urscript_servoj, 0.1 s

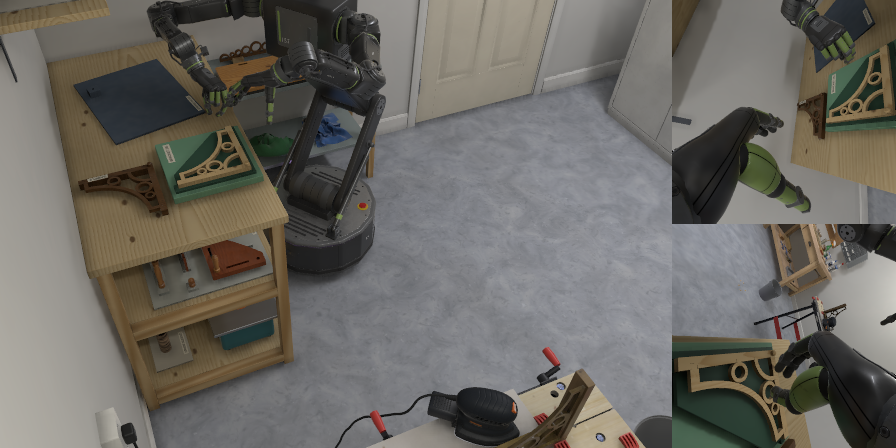R joints 82 48 -76 108 102 -55 -51, 468 -75 176, 34 14 -93, -18 98 8, 18, tips 15 30 125, 23 63 125, 6 63 125, -10 41 66, -21 39 60. L joints 92 34 -49 60 101 -87 -66, 611 195 362, 40 -13 -91, -1 99 -14, 96, tips 15 12 123, 21 -106 124, 4 -106 125, -13 -107 122, -28 -104 102. Torso joints 382. Base. Camera 1728 1132 1370, -61 -36 -71, -52 86 0
servoj([1.4243, 0.8335, -1.3293, 1.8837, 1.7799, -0.9617, -0.8937]) # right
rq_move(207) # right
set_thumb([0.015, 0.030, 0.125]) # right
set_index([0.023, 0.063, 0.125]) # right
set_middle([0.006, 0.063, 0.125]) # right
set_ring([-0.010, 0.041, 0.066]) # right
set_little([-0.021, 0.039, 0.060]) # right
servoj([1.6045, 0.5940, -0.8484, 1.0478, 1.7576, -1.5241, -1.1587]) # left
rq_move(0) # left
set_thumb([0.015, 0.012, 0.123]) # left
set_index([0.021, -0.106, 0.124]) # left
set_middle([0.004, -0.106, 0.125]) # left
set_ring([-0.013, -0.107, 0.122]) # left
set_little([-0.028, -0.104, 0.102]) # left
set_torso([0.382])
set_base([0.000, 0.000, 0.0000])

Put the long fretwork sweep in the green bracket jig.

servoj([1.4189, 0.8832, -1.3155, 1.9648, 1.7450, -0.9224, -0.8725]) # right
set_little([-0.021, 0.039, 0.059]) # right
servoj([1.6044, 0.5925, -0.8493, 1.0443, 1.7568, -1.5238, -1.1609]) # left
